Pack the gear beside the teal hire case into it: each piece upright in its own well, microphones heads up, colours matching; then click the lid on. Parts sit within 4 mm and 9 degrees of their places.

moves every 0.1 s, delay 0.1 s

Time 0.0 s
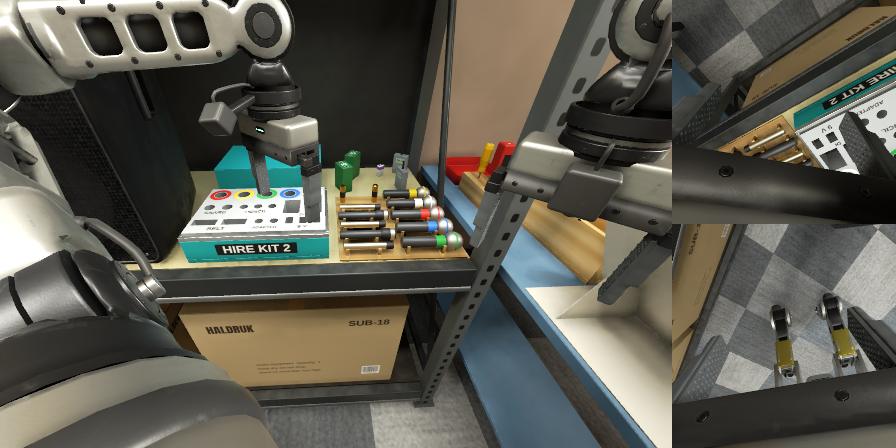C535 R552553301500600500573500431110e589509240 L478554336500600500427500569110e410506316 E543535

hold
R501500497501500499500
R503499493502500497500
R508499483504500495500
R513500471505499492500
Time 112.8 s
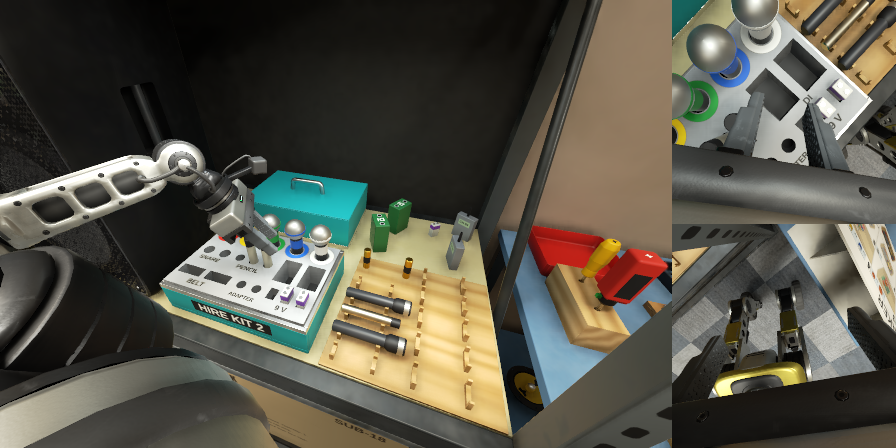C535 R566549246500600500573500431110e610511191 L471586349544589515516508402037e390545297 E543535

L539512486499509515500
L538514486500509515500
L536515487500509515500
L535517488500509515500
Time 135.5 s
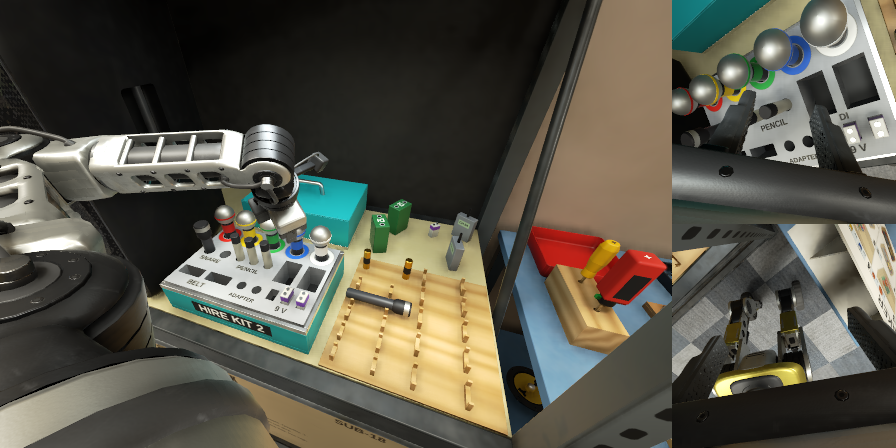C535 R566550246500600500573500431110e610511190 L477579355487587548544549424051e412537327 E543535

L543505495491507514500
L543507494491508514500e562506530
L544510493491508513500e559493523
Re500501500 L543512494491508513500e559487516
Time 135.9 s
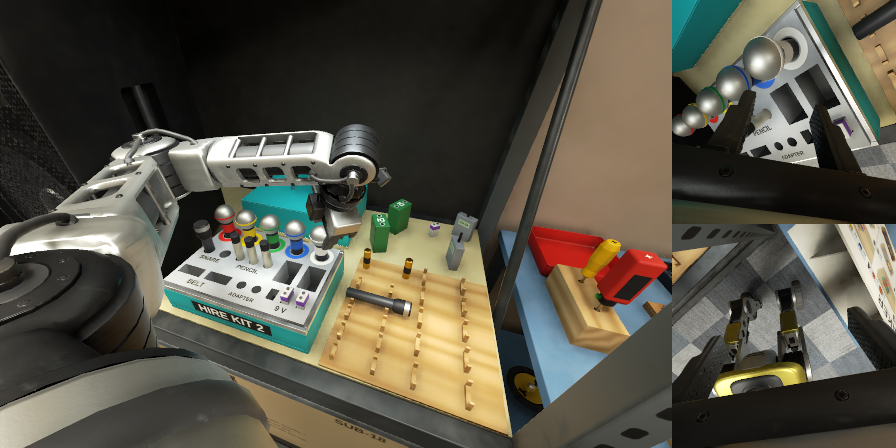C535 R566549246500600500573500431110e610511190 L493581353474588539526546415051e433540338 E543535

Re500500500 L542515494491509513500e558486510
L542518493490509512500e557485504
L540520492490509511500e556485499
L539522491490509511500e556487494
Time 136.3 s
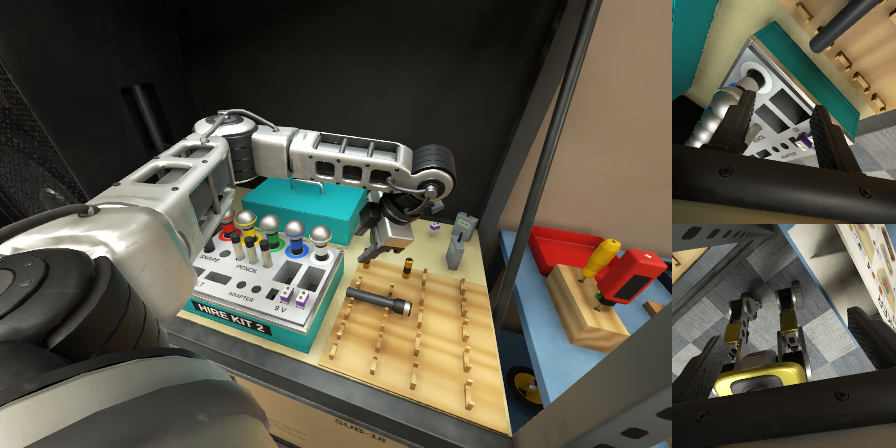C535 R566550246500600500573500431110e610511191 L514590349460587529504534406051e466533343 E543535

L538525491490510511500e559489488
L536527491491511511500e558494483
L535528490491511510500e554508480
L535528488490510510500
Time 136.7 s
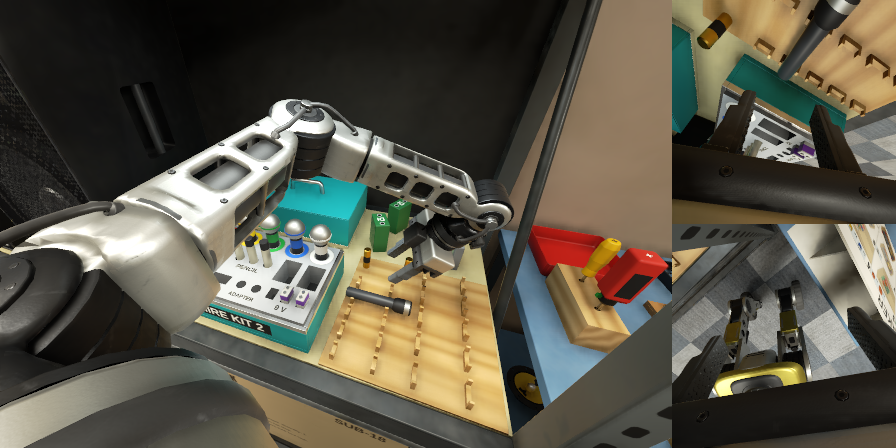C535 R566549246500600500573500431110e610511191 L529599346450583525486521403051e485529338 E543535

L533528488491510510500
L530526489492510509500
L524521490493509507500
L516514493496506504500
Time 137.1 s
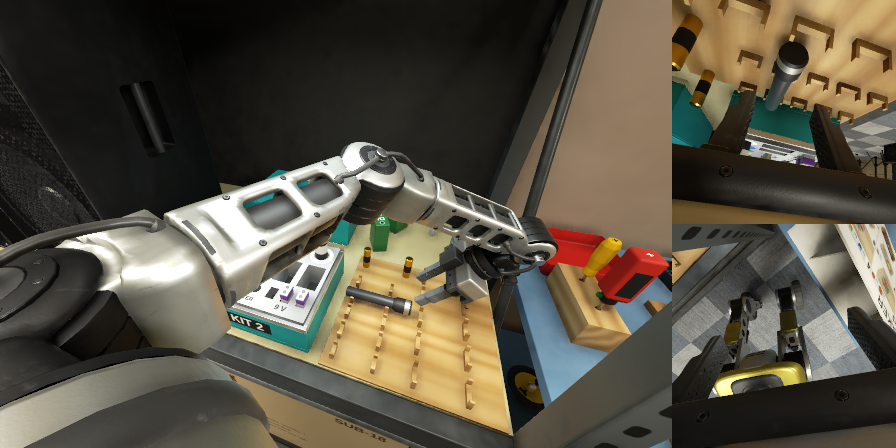C535 R566549246500600500573500431110e609511191 L544611340440577522469502405051e510542323 E543535

L509508496498503502500
hold
L500501500500501500500
hold
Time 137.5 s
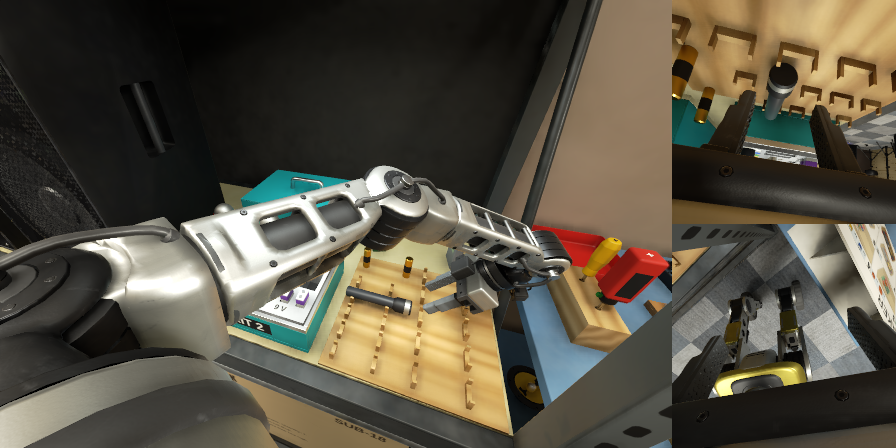C535 R566549246500600500573500431110e609511191 L546613339439576522466500406051e513545319 E543535

hold
L495507503
L490515506
L486520507
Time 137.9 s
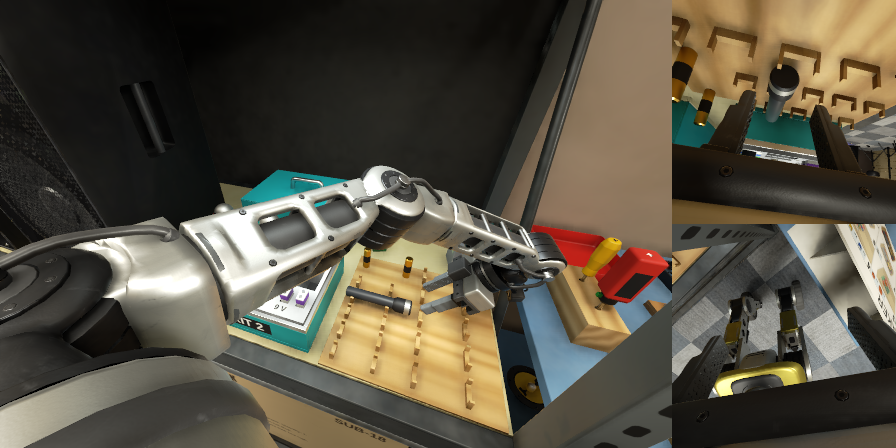C535 R566549246500600500573500431110e609511191 L545616340440576522465500406051e512545320 E543535

L484522507
L484522506
L487519505
L491513504
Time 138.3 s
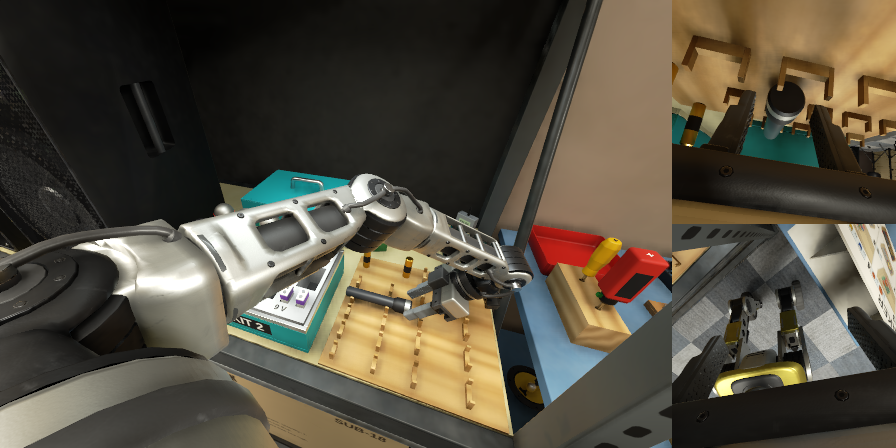C535 R566549246500600500573500431110e610511190 L537626343440577522466500406051e507550323 E543535

L495507502
L498503500
hold
hold
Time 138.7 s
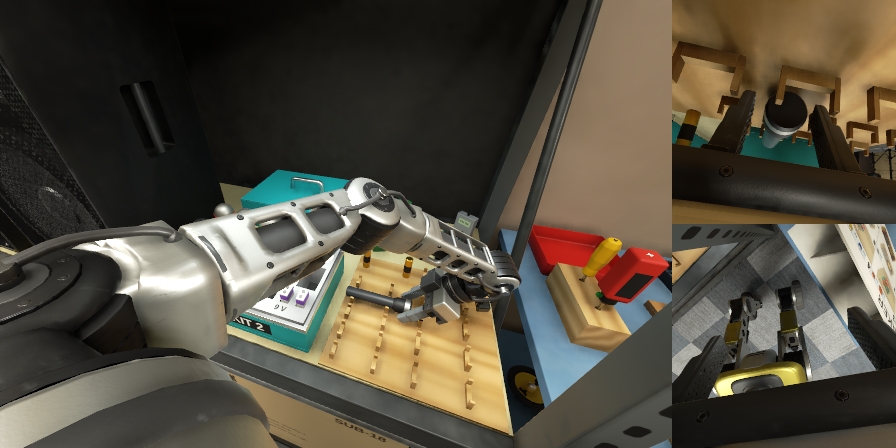C535 R566549246500600500573500431110e609511191 L536628343440576522466500406051e506551324 E543535

L500499501500500500460
L500499501500500500460
L500500500500500500466
hold
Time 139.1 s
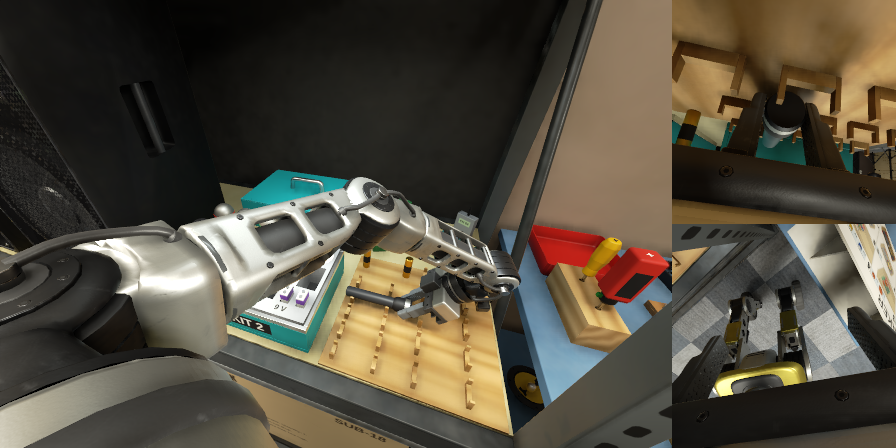C535 R566549246500600500573500431110e609511191 L536628343440576522465500406033e506551324 E543535

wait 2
L500497500
L500493500500500499500
L500485501502499498500
L500479500504497497500
L501474500507494493500
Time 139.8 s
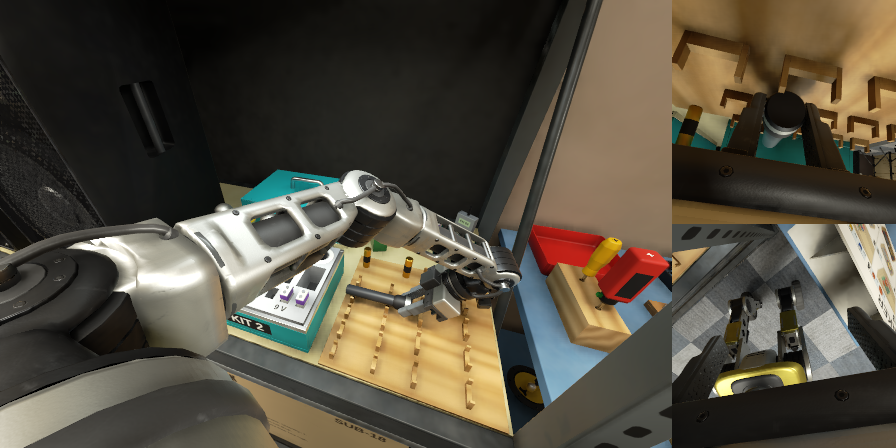C535 R566549246500600500573500431110e609511190 L536624343442578523466503406033e504546327 E543535

L500472502510492490500
L499471503510491488500
L497472503510491488500
L496472503510490488500
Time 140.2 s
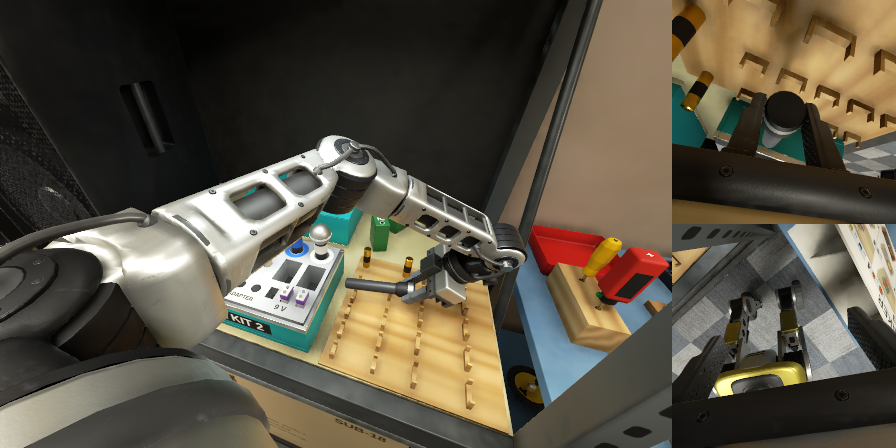C535 R566549246500600500573500431110e609511190 L536613344451583527478518404033e497538332 E543535

L494472504509490488500
L492472505509490488500
L490473505509490488500
L488474505508489488500
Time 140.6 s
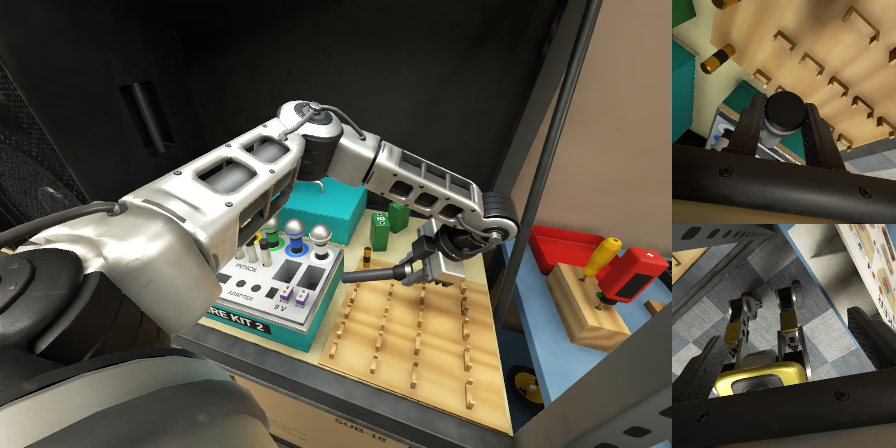C535 R566549246500600500573500431110e610511190 L533599346465587534501536407033e483527338 E543535

L485475506508489488500
L483477506508489488500
L481478506508488488500
L479479506507487488500
